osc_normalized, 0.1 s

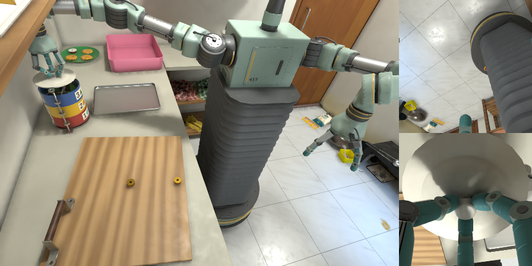R -58 -824 241, 0 1 -100, -79 61 0, 17, tips 0 -16 145, 14 8 145, -14 8 145. L 438 114 237, 0 0 -100, 0 -100 0, 142, tips 0 82 147, 71 -41 147, -71 -41 147. Base. Camera 823 -444 732, -70 20 -69, 18 98 10

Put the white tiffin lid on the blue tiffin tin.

[0.002, 0.002, 0.000, 0.000, 0.000, 0.000, 0.97, 0.000, 0.000, 0.000, 0.000, 0.000, 0.000, 0.000, 0.000, 0.000, 0.000, 0.000, 0.000, 0.000, 0.000, 0.000, -1.00, 0.000, 0.000, 0.000, 0.000, 0.000, 0.000, 0.000, 0.000, 0.000, 0.000, 0.000, 0.000]
